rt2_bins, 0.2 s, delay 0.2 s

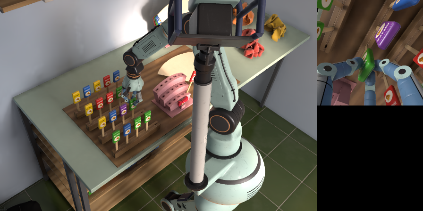R 379 132 155, 0 5 -100, 100 1 1, 13, tips 0 -21 147, 9 5 147, -11 6 146. Base. Camera -436 800 1242, 48 -50 -73, -67 -74 6

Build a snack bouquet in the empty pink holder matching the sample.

0 123 116 148 128 128 128 255 128 129 128 127 128 128 130 127 127 128 128 128
